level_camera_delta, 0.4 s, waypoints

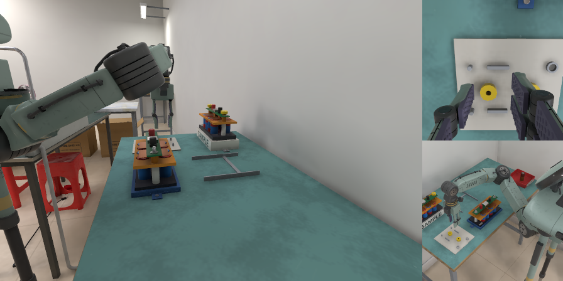R -184 182 816, 0 100 -1, -96 0 -29, 40. Camera 284, 1 29 96, 100 -2 0

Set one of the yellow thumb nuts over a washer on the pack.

R497543532501500500500
